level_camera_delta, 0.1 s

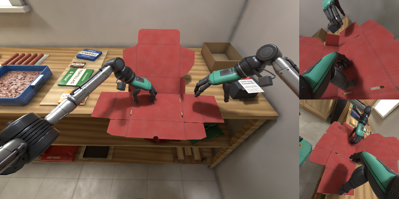R 255 400 385, 1 100 0, -95 1 30, 96, tips 15 -12 123, 22 106 124, 4 106 125, -12 107 121, -28 104 103. L -27 476 437, 0 100 -3, -99 0 -16, 53, tips 15 -13 124, 21 -81 126, 4 -82 126, -12 -82 122, -27 -84 109. Base. Head 3 43. Camera 1344, 0 73 68, 100 0 0

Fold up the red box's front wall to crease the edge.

R500500501t500501501m500500500r499501501l500502500 L496512497497500503501t500500500i500500500m501500502r500501500l500500500 B500500500
